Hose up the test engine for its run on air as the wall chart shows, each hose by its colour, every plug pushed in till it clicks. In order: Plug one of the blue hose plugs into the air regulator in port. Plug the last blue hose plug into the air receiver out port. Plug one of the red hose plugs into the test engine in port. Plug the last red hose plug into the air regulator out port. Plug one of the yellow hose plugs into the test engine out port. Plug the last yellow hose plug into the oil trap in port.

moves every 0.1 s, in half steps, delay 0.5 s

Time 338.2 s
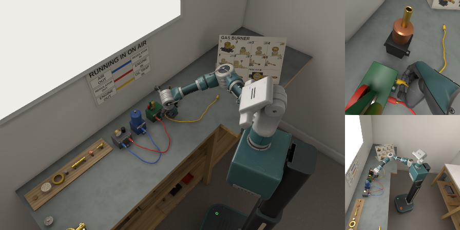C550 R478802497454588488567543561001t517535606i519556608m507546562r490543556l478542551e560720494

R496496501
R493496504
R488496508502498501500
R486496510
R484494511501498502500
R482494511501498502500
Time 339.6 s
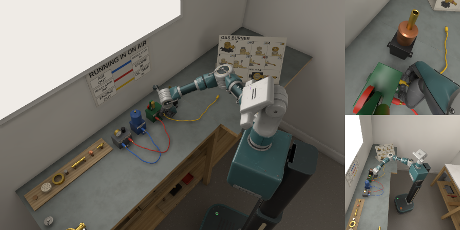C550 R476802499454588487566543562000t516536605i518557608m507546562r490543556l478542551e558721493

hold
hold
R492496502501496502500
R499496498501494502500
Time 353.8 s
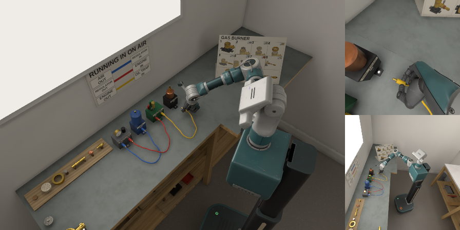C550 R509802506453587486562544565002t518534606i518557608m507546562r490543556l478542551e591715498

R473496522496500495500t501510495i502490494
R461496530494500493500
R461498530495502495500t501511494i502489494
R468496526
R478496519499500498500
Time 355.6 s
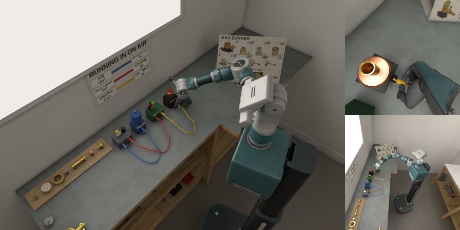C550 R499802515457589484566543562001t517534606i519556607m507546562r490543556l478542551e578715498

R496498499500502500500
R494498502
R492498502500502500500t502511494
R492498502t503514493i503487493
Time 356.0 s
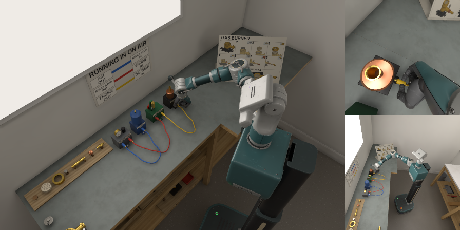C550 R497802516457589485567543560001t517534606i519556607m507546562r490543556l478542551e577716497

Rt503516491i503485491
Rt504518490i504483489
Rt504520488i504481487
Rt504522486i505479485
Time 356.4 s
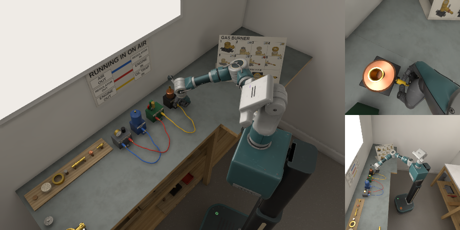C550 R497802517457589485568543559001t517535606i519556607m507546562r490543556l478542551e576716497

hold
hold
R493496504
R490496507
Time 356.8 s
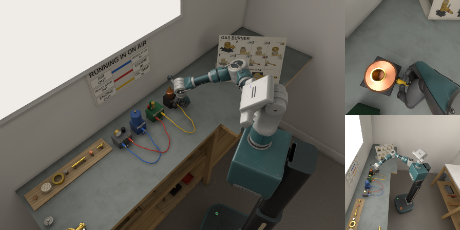C550 R497802517457589485568543559001t517535606i519556608m507546562r490543556l478542551e575716497

R490496507501498502500
R486494508502496501500
R484494509
R482494509501498502500
R480494512
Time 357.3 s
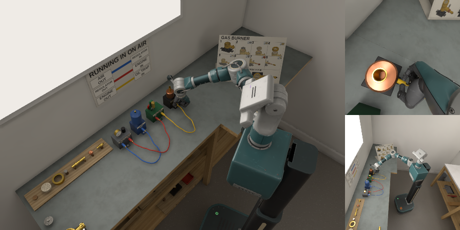C550 R496802517457589485568543559000t517536605i519556608m507546562r490543556l478542551e575716497

R482494509
R483492507501500502500
R483494507501504502500
hold
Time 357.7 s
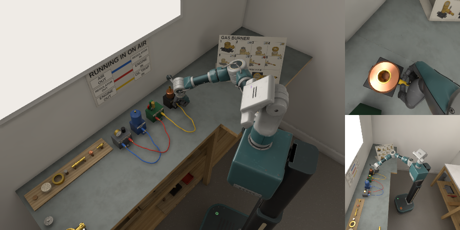C550 R496802518457589485568542560000t516536605i518557608m507546562r490543556l478542551e574716497

R483494505502504501500
hold
R483494505501500502500
hold
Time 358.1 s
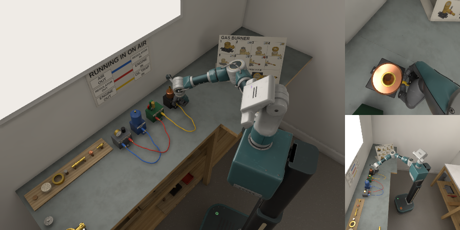C550 R495802519457589485568543560000t515536605i518557608m507546562r490543556l478542551e573717497

hold
R492496502501496502500
R498498499500492500500
R501498496
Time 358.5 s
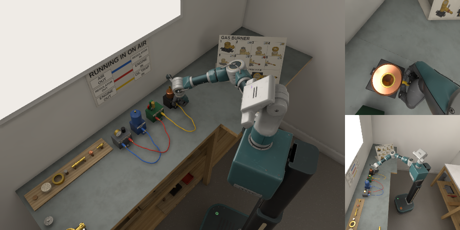C550 R495802519456589487569543558000t515537605i518557608m507546562r490543556l478542551e573717497

R502498493500496500500
R502500493
R502500493
R502498493499498498500
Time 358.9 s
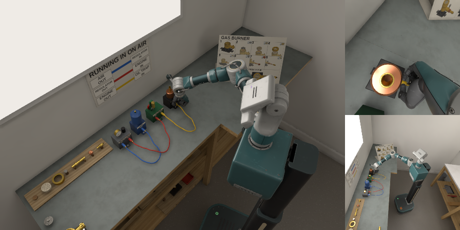C550 R495802519456589486568543559000t516536605i518557608m507546562r490543556l478542551e574716497

hold
hold
Rt502517490i504483489
Rt500506497i501493497
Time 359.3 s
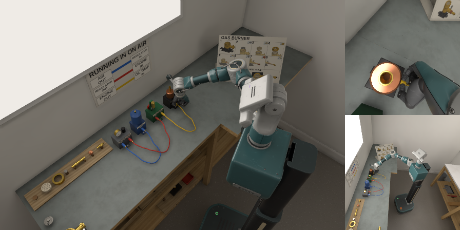C550 R495802519456589485567543560000t517536605i519557608m507546562r490543556l478542551e575716497

Rt500499500i500500501
Rt500499500i500501500
Rt500498499i500501499
Rt500498500i500502499
Rt500494501i499506499m500499502r500499501l500499501
Rt500493501i499509499m500498506r500500503
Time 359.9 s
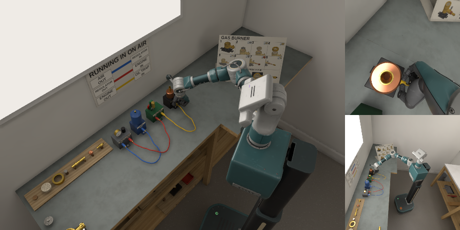C550 R495802519457589485567543561001t517535606i518557608m507546562r490543556l478542551e575716497

Rt500496500i499506500m500498507r500499504l501498505
Ri500502500m499499507r500499503l500499503
Rm499500506r500498506l501499506
Ri500499500
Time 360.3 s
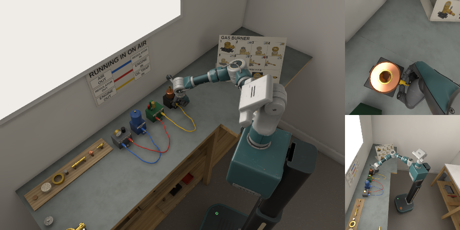C550 R495802518457589485567543561005t517533606i518560608m507546562r490543556l478542551e575716497

R501496498r500498503l501499504
Rm500500501r500500502
R504494499r500500501l500500501
R513480501r500500501
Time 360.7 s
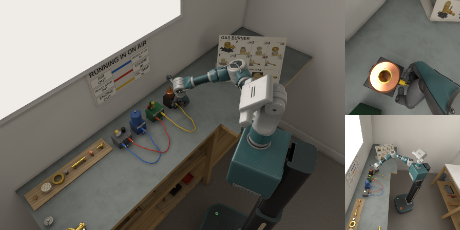C550 R495802518457589485567543561012t517527606i517567608m506543571r490542560l478540555e575716497

R523462500
R535448492
R546440479
R552438465
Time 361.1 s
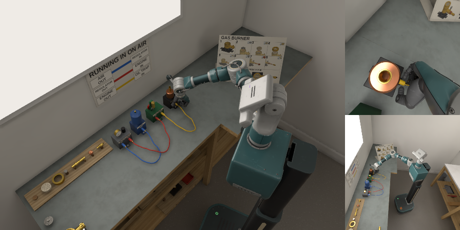C550 R496802518457589485567543561012t517527606i517566608m506543573r490540565l479539559e575716497

R555436451
R555438445
R555438443
R555440443
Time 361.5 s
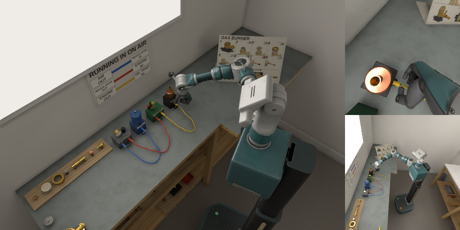C550 R501794518457589485567543561012t517527606i517566608m506543574r490540566l479539560e585712498

R555440443
R551442446
R549446451
R540456458
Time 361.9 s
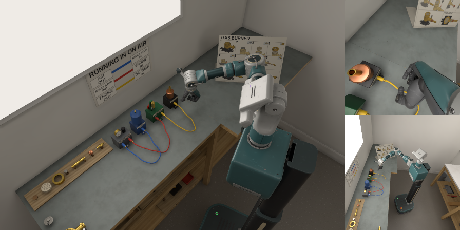C550 R511782510457589485567543561012t517527606i517566608m506543574r490540566l479539560e596709498

R528468467
R515482481
hold
hold
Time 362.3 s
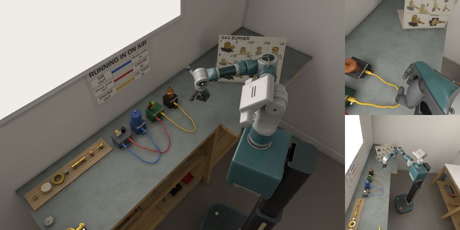C550 R524768497457589485567543561012t517527606i517566608m506543574r490540566l479539560e611706494

hold
B500499500
B499496498
B498491496
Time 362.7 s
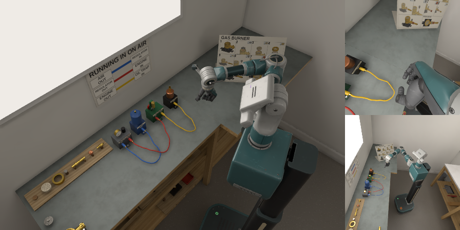C550 R530763492457589485567543561012t517527606i517566608m506543574r490540566l479539560e615705493

B496486494
B495481493
B494476491
B493472490
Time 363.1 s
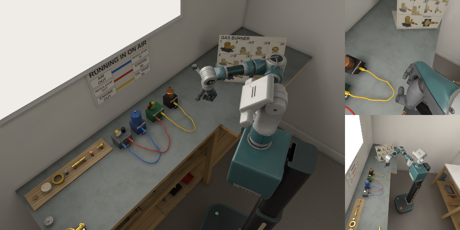C550 R530763492457589485567543560012t517527606i517566608m506543574r490540566l479539560e615705493

B491468488
B490465486
B490462485
B489459484
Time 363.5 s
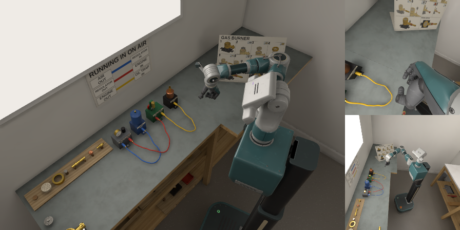C550 R536763498457589485568543559012t517527606i517566608m506543574r490540566l479539560e623705498

B488456483
B488454482
B487452482
B487451481
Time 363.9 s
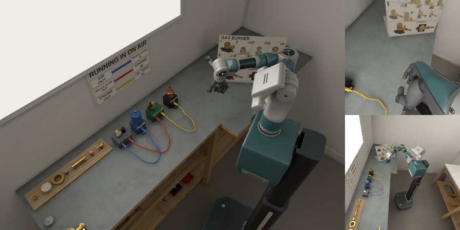C550 R551763511456589487570543557012t517527606i517566608m506543574r490540566l479539560e638705508

B486450481
B486450480
B486450481
B487451481
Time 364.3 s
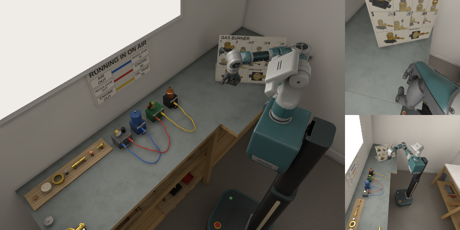C550 R571763527456589489573543553012t517527606i517566608m506543574r490540566l479539560e659705519

B487452481
B488454482
B488456483
B489458484
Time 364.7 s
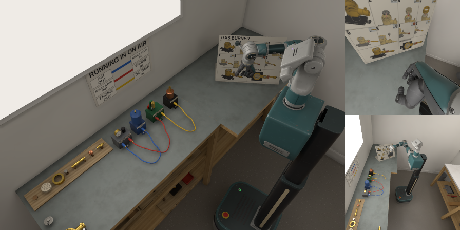C550 R595763543455589492576543549012t517527606i517566608m506543574r490540566l479539560e682705531

B489460484
B490464486
B491468487
B493471489
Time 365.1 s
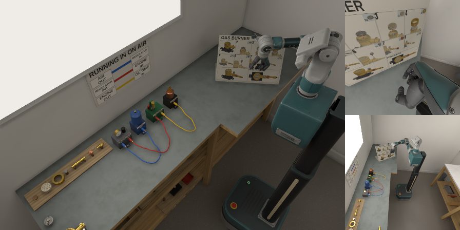C550 R618763558455589494579543544012t517527606i517566608m506543574r490540566l479539560e704705541

B494475490
B495480492
B496485494
B497489496
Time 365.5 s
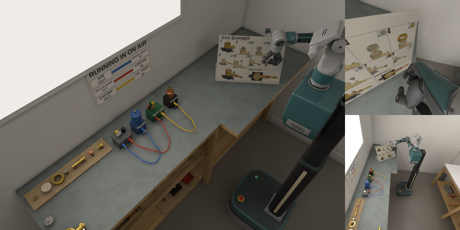C550 R638763568454589496580543541012t517527606i517566608m506543574r490540566l479539560e722705547

B498494498
hold
hold
hold
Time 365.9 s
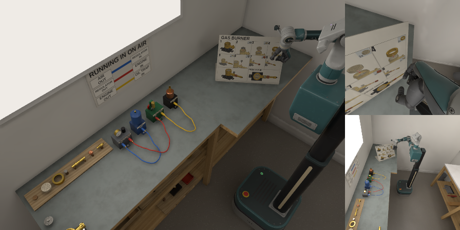C550 R650763575454589497582543539012t517527606i517566608m506543574r490540566l479539560e732705551

Rt501498504i499503505m500500504r500500501
Rt501489513i499514514m499502518r500496509l500500502
Rt500475517i501528516m498521540r498509538l501499522
Rt498469513i503532510m498554545r497543553l498520545
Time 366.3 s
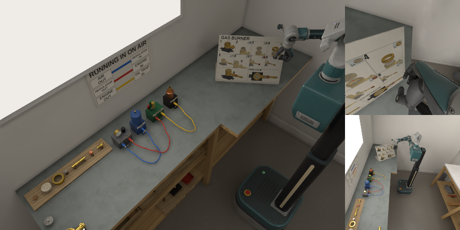C550 R653763576454589498582543538012t517527606i517566608m506543574r490540566l479539560e734705551

Rt498474504i504522502m499553530r497561543l491554542
Rt498486499i503509499m500536509r499552516l492559520
Rt499493498i502502499m500518500r500529500l495543497
Rr500513498l501517494
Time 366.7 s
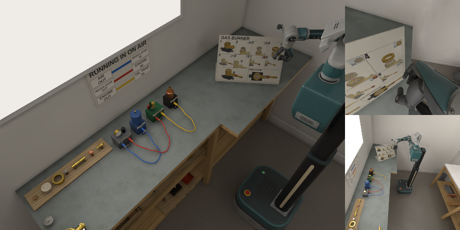C550 R653763576454589498582543538024t518520616i516577619m505543587r490537573l479539562e734705551

Rl501508496
hold
hold
hold
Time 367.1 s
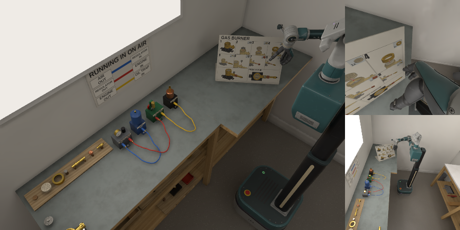C550 R653763576454589498582543538096t515491624i520604625m504599626r487598623l471592608e734705551

hold
R498468501500498500500t500504501i500502499m500499500r500499500l500499501
R493436507500492500500t500512502i500496500m500493500r500494500l500495503
R484416520497484499500t500517501i500492499m500488500r500489500l500491505
R476416532496476498500m500488500r500489499l500492504
R467430545496470498500t500510500i501496498m500488500r500489499l500491504
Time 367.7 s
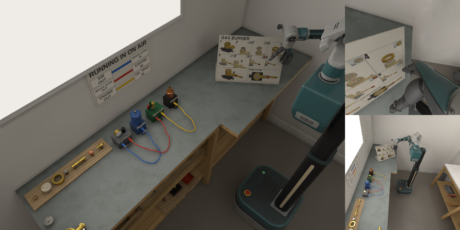C550 R653763576454589498582543538096t515488623i521601626m504606625r487606622l472604603e734705551

R462450553496464498500t500511500i501494499m500488500r500489500l500491502
R461464554496462498500t500513500i500488500m500488500r500487500l500489502
R461470554496462498500t500506500i500487500m500488500r500488500l500488500
R461470554496462498500t500503500i500489500m500495500r500494500l500496500
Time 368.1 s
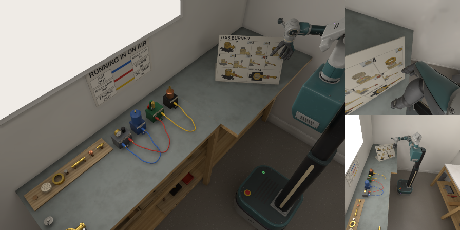C550 R651749579455589493579543544077t515502625i520593627m504597625r487598622l472597606e731704554

R461470554496464498500t500502500i500495500m500495500r500495500l500496500e449486523
R461472554496464498500i500497500m500497500r500496500l500497500e447484522
R461472554498462497500m500499500e442482521
R460472552498462497500t501514498i500492499m500496499
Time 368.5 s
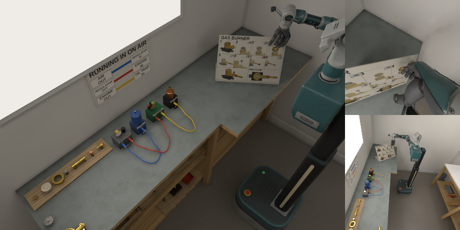C550 R644740589460590480568543560055t515514624i521586625m504583625r487585622l472586609e724702558

R460470552496462498500t500503500i500499500m500499500
R460472552496462498500t500498500
R460472552497464499500
R460472552499464498500
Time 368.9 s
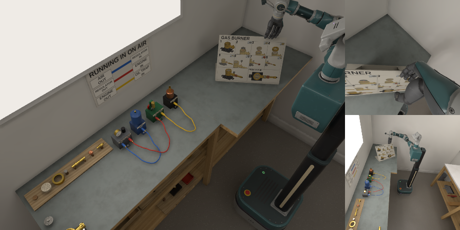C550 R635733602471589465547545576042t515518624i521575625m504575625r487576621l472577609e709698565

R461476546498464497500
R472512511499476498500
R482548476502488499500
R497556466
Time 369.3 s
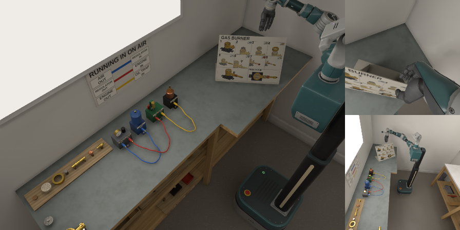C550 R626728613484588456526547584037t515521624i521573625m504574625r487575621l472577609e693694568

R501540471
R498522482
hold
hold
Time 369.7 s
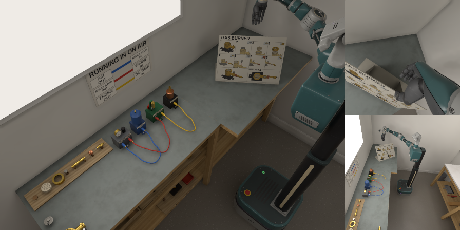C550 R619727620495587452508549587039t515519624i521574625m504574625r487575621l472577609e684694568

hold
hold
hold
hold
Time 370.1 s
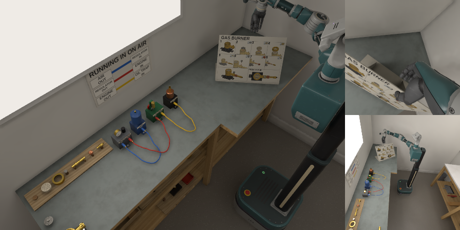C550 R619735615496588452507548587039t515519624i521574625m504574625r487575621l472577609e687697569

hold
R502498496
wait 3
R493518485
R487536475500502500500
R489546472
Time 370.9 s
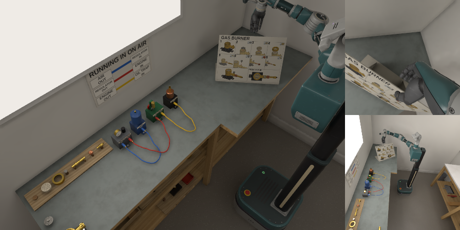C550 R619735615496588452508548587039t515519624i521574625m504574625r487575621l472577609e687697569

R492544472
R496542472
R497534473
R498520482
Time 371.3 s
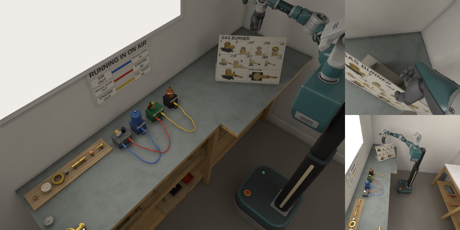C550 R618738614496588452508548587039t515519624i521574625m504574625r487575621l472577609e687697569

R499506491
hold
hold
R501498497t500502500i500498500m500497500r500497500l500498500
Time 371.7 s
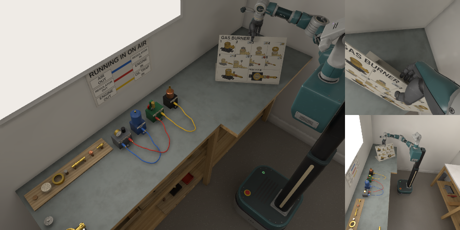C550 R617748608495588452508548587039t515519624i521574625m504574625r487575621l472577609e691702569

Rt500505500i500496500m500495500r500495500l500495500
Ri500496500m500495500r500495500
Rt500504500i500496500m500495500r500495500l500495500
Rt500504500i500496500m500495500r500495500l500495500
Ri500496500m500495500r500495500l500495500
Rt500504500i500496500m500495500r500495500l501495500
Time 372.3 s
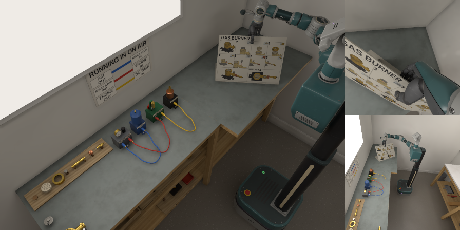C550 R617749607495588452508548587037t515520624i521573625m504572625r487573621l472575609e691703569

Rt500504500i500496500m500495500r500495500l501494500
Rt500504500i500496500m500495500r500495500l500494500
Rt500504500i500496500m500495500r500495500l500495500
Rt499504500i500495500m500495500r500495500l500495500
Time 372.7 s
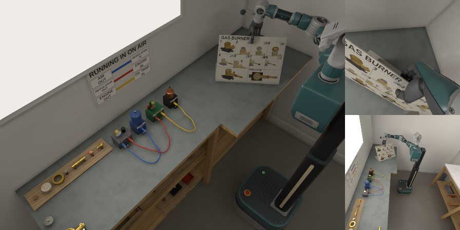C550 R617749607495588452508548587024t515526624i521567625m504565625r487566621l472568609e691703569

Rt499504500i500495500m500495500r500495500l500494500
Rt500504500i500495500m500495500r500495500l500494500
Rt500505500i500495500m500495500r500495500l500495500
Rt500505500i500495500m500499500
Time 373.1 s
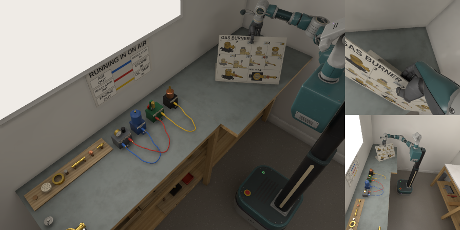C550 R617749607495588452508548587016t516530624i521562625m504559625r487560622l472561609e691703569

Rt500505500i500495500
Rt501507498i500497499m500496499l500497500
Rt503522491i499489495m501491496r501496498
Rt505535480i498482490m501487493r501494497l501496499
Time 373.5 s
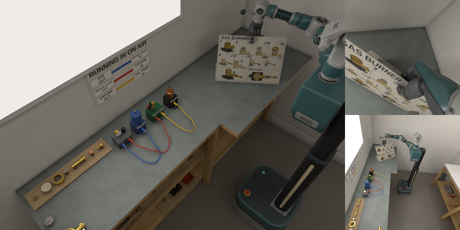C550 R617749607495588452508548587003t515536624i521556625m504553626r487553622l472554609e691703569

Rt506539477i498480489m501487493r501493497
Rt505539477i498479489m501486493r501494497l502497499
hold
hold
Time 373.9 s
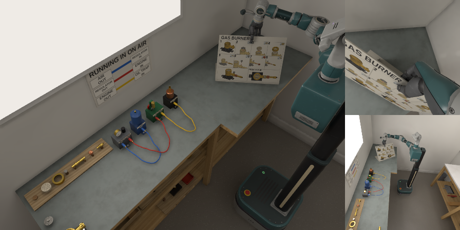C550 R617749607495588452508548587000t515539624i521552625m504552626r487552622l472551610e691703569

R501478497492500503500m501486492r501495498
R500458500484498505500
R500440500480496506500
R502432499482496505500
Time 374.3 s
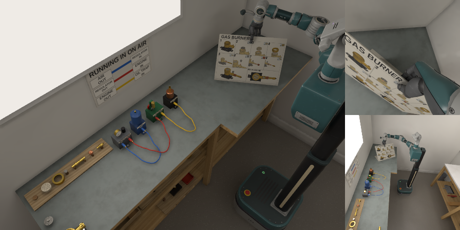C550 R617749607495588452508548587000t515540624i520552625m504551626r487551621l472550609e691703569

R501436497488498503500i499477488m503488493r500499500
R500448496
R500470496
hold
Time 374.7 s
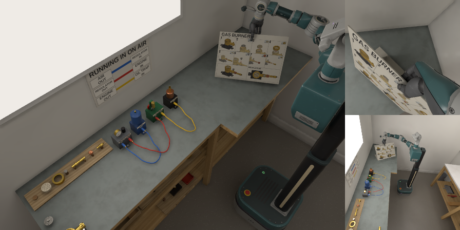C550 R617742608493583444505556583000t516540624i520553625m502550625r488547620l473548609e689701569

R501498497500500500500
hold
hold
hold
